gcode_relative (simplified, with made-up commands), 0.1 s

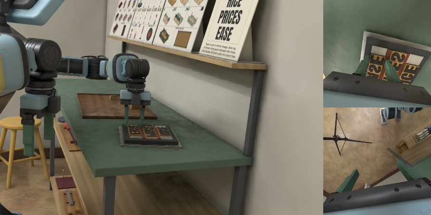R 380 -305 118, 0 0 -100, 0 100 0, 110. L 546 218 44, 0 0 -100, 98 19 0, 45. Base. Camera 686 -1119 410, -3 98 -22, 100 5 8

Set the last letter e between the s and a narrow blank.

T2 G91 G1 X1.9 Y1.0 Z14.0 A0.0 B0.0 C0.5 S84.8
